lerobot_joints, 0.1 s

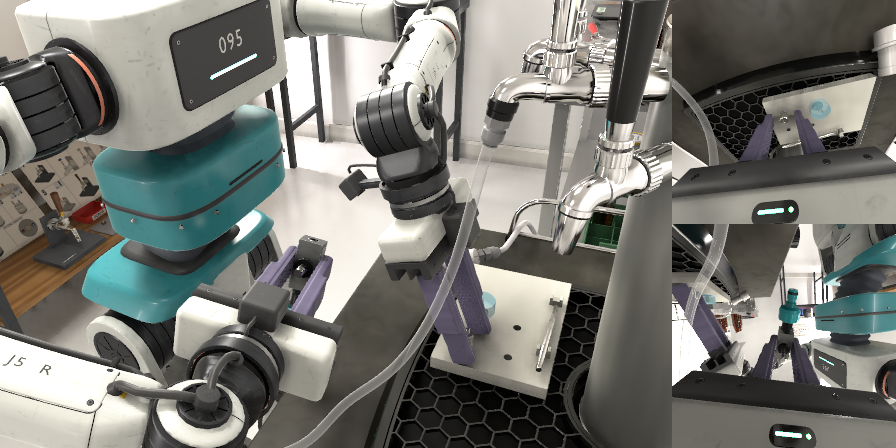R joints 100 71 -122 95 -5 79 82, 363 -193 1054, -26 95 -18, -95 -22 22, 26. L joints 92 -10 -94 69 74 -82 78, 521 -123 953, 34 -1 -94, 4 100 0, 40. Torso joints 378. Base. Camera 652 -597 1417, -44 72 -54, 87 48 -7
{"right_j1.pos": 100.2, "right_j2.pos": 70.8, "right_j3.pos": -121.6, "right_j4.pos": 95.2, "right_j5.pos": -5.3, "right_j6.pos": 79.2, "right_j7.pos": 82.2, "right_grip.pos": 20, "left_j1.pos": 92.2, "left_j2.pos": -9.5, "left_j3.pos": -94.1, "left_j4.pos": 69.1, "left_j5.pos": 73.9, "left_j6.pos": -82.1, "left_j7.pos": 78.2, "left_grip.pos": 32, "t1.pos": 377.9, "forward.pos": 0.0, "left.pos": 0.0, "turn_left.pos": 0.0}

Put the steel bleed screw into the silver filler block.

{"right_j1.pos": 100.2, "right_j2.pos": 70.8, "right_j3.pos": -121.6, "right_j4.pos": 95.2, "right_j5.pos": -5.3, "right_j6.pos": 79.2, "right_j7.pos": 82.2, "right_grip.pos": 0, "left_j1.pos": 92.2, "left_j2.pos": -9.5, "left_j3.pos": -94.1, "left_j4.pos": 69.1, "left_j5.pos": 73.9, "left_j6.pos": -82.1, "left_j7.pos": 78.2, "left_grip.pos": 0, "t1.pos": 377.9, "forward.pos": 0.0, "left.pos": 0.0, "turn_left.pos": 0.0}
